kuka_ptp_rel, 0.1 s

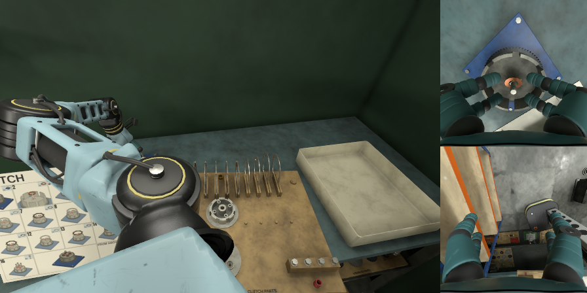R joints 84 117 -74 120 -82 97 23, 271 -499 272, 0 0 -100, -95 32 0, 112, tips 19 -66 131, 19 66 131, -19 66 131, -19 -66 131. L joints 83 133 -116 66 -68 59 -128, -19 740 95, 8 6 -100, 58 -81 0, 33, tips 18 25 110, 19 -25 109, -19 -25 110, -19 25 109. Torso joints 743. Base. Head 67 42. Camera 82 78 651, 29 69 -66, 92 -39 0

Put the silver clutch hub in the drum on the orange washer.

L: PTP_REL {A1 -1.56, A2 0.66, A3 2.04, A4 0.65, A5 0.37, A6 1.21, A7 0.18}
L: GRIP(33.2)
